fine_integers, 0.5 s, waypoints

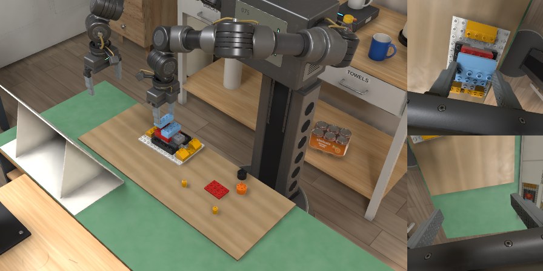R 560 -290 190, 0 0 -100, 100 9 0, 110. L 473 -97 117, 0 0 -100, -100 -9 0, 56. Base. Camera 1321 879 1172, -55 -51 -66, -70 71 3
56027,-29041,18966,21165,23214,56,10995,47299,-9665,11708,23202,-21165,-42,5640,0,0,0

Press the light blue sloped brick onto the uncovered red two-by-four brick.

56023,-29028,18967,21165,23212,53,10995,47237,-9769,9877,23181,-21211,-60,4647,-3,0,1
